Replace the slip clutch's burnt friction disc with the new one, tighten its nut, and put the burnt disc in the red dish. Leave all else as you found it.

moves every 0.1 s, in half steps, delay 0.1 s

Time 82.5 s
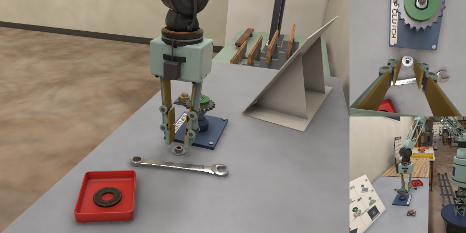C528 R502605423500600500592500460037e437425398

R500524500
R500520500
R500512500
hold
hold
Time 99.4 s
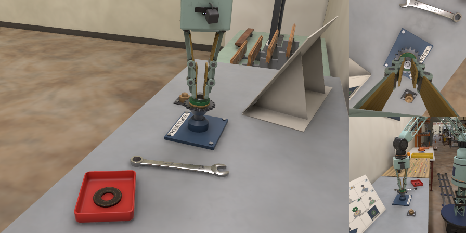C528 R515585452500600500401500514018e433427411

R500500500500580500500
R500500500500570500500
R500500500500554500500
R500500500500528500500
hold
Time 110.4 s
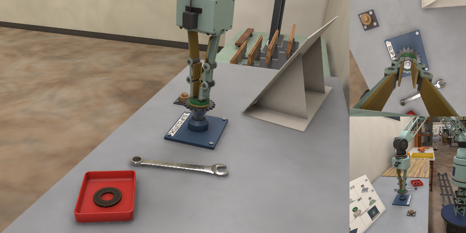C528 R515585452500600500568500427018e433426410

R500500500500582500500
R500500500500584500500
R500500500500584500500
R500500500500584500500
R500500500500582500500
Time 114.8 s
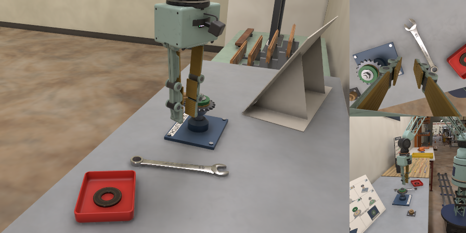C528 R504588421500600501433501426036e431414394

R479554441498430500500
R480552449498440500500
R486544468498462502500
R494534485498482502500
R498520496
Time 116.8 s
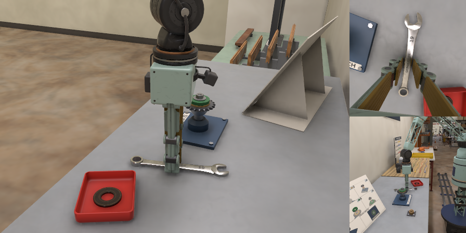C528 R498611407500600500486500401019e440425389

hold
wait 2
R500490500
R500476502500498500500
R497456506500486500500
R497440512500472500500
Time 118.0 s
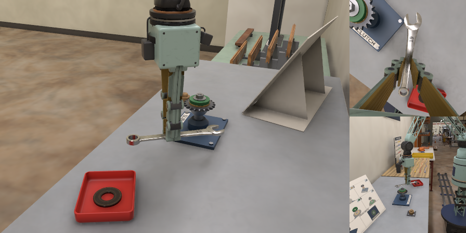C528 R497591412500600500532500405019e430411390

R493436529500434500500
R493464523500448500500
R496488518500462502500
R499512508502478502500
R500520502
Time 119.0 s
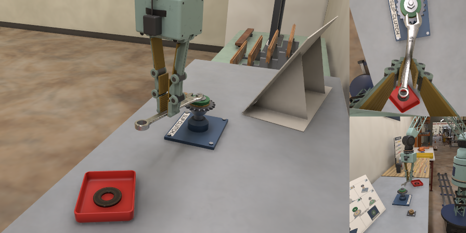C528 R495581420500600500579500439019e424406393

R507512509500498500500
R512516516500496500500
R512512520500496500500
R512506521
R510500519
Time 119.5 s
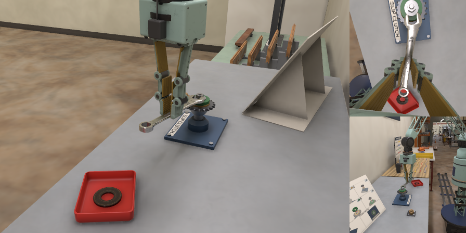C528 R497584422499600500580500440019e426409395

R508496519
R506498517502500498500
R504500517
R502500514
R496500514500508500500
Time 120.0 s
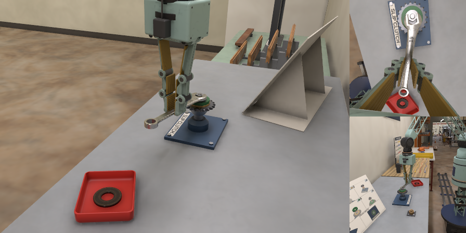C528 R499584428500600500580500440019e427411398

R486498513500516500500
R480498516502524500500
R475500521502530500500
R475500525502534502500
R477498527502534504500
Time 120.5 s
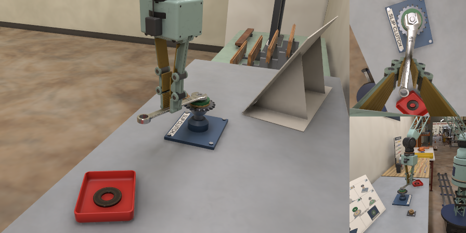C528 R496584431502600500569499427019e424410400

R479498528502532504500
R478498530504532502500
R480498534504534502500
R482498536504536502500
R484500536504536502500
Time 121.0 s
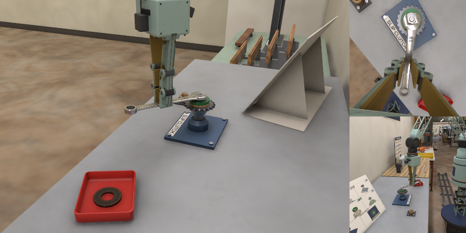C528 R491584438501600499545499410019e422409405

R486498537504536502500
R487498541504536500500
R489498541504536500500
R491498539504534500500
R494498536504528500500
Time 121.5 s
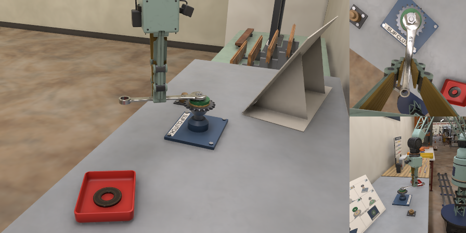C528 R488584445501600498517498401020e420410410

R495498528506518501500
hold
hold
R498498502504492500500
R497498490504480500500
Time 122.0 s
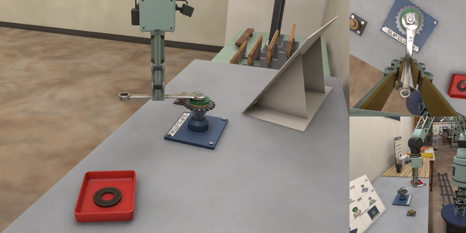C528 R487584448500600499507499400020e420410411

R492498485502484500500
R481498488
R475498489
R471498489
R473494489
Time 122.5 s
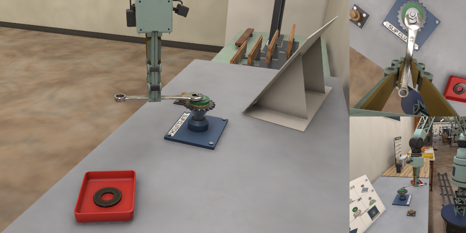C528 R484584445501600500515500401019e418408409

R475488489
R487476492
R497466494
R506454487500504502500
R513452475500506502500
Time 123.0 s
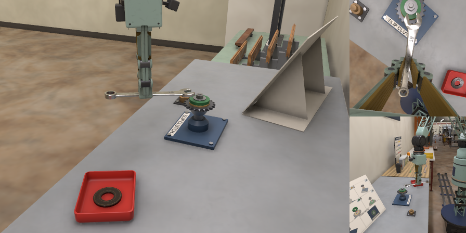C528 R479580443501600500516500401019e414403407

R523478456500510500500
R531518441500514500500
R536554432500516500500
R537568428500518500500
R539576428500518498500
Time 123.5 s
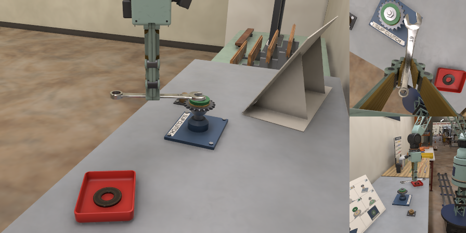C528 R486579430499600501506501400019e419403399

R539578428498518498500
R537576428498518498500
R536574430498516496500
R529568445498512496500
R518562466498508496500
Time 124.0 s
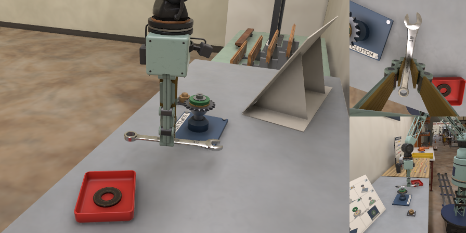C528 R496600411499600501489501401019e434417390

R508546483
R503532494498502498517
R498514500
hold
hold
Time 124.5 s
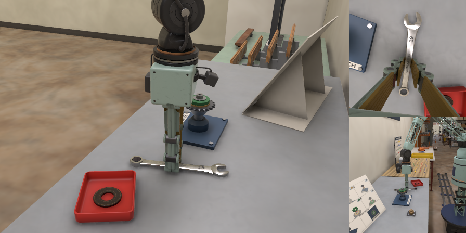C528 R498611407499600501485501401028e441425388

hold
hold
R500488502
R500474502
R500448500
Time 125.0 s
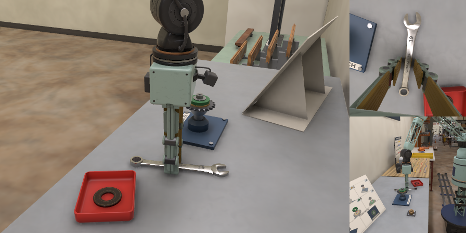C528 R498610407500600500485500401036e440424389

R500428500500500500540
R498412502500500500540
R492408503498500502540
R485406504498500502532
R481408508
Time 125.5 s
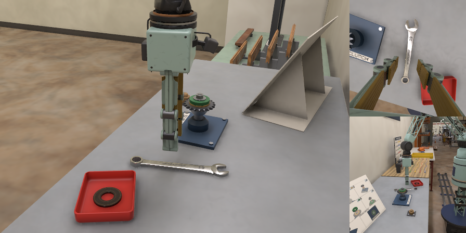C528 R497591407501600500485500401062e431411386

R477414509
R477424509
R481446506
R487466505
R496488504
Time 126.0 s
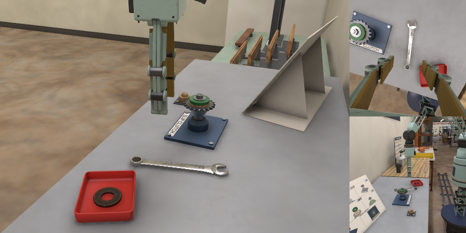C528 R492570409502600500485500401080e417396385

hold
hold
hold
hold
hold
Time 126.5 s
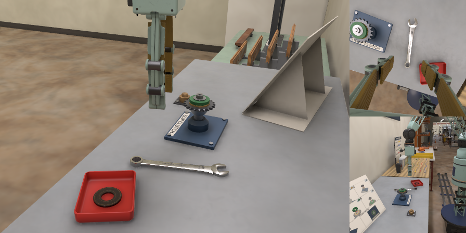C528 R491568409500600500485500401080e416395385

hold
hold
hold
hold
hold
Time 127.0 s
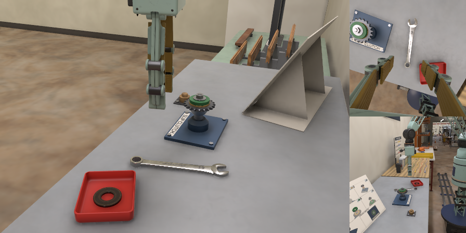C528 R491568409500600500485500401080e416395385

hold
hold
hold
hold
hold
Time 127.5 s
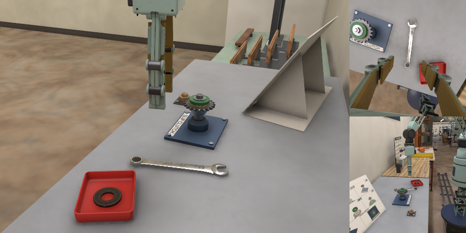C528 R491568409500600500485500401080e416395385

done
